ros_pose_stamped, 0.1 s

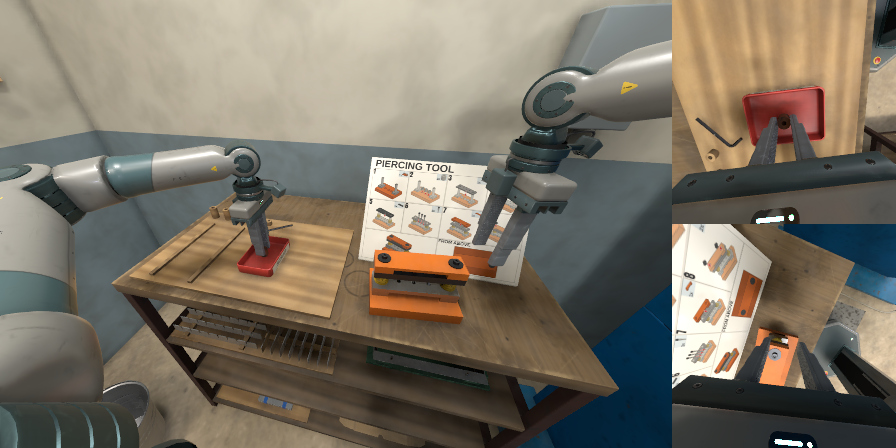R 563 -118 179, 0 0 -100, -93 -35 0, 50. L 525 416 48, 0 0 -100, -98 -19 0, 23. Base. Head 22 33. Camera 137 37 463, 77 30 -55, 37 -93 0
right_pose: {position: {x: 0.5633, y: -0.1177, z: 0.1785}, orientation: {x: -0.823, y: 0.568, z: 0.002, w: 0.000}}
right_gripper: {position: 0.0502}
left_pose: {position: {x: 0.5254, y: 0.4160, z: 0.0476}, orientation: {x: -0.772, y: 0.636, z: 0.000, w: 0.002}}
left_gripper: {position: 0.0231}
base: {forward: 0.0000, left: 0.0000, turn_left: 0.000}
head: {pan: 0.375, tilt: 0.583}

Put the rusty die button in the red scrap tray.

right_pose: {position: {x: 0.5632, y: -0.1872, z: 0.1930}, orientation: {x: -0.915, y: 0.405, z: 0.003, w: -0.001}}
left_pose: {position: {x: 0.5250, y: 0.4159, z: 0.0399}, orientation: {x: -0.772, y: 0.636, z: -0.001, w: 0.003}}
left_gripper: {position: 0.0003}
head: {pan: 0.373, tilt: 0.584}
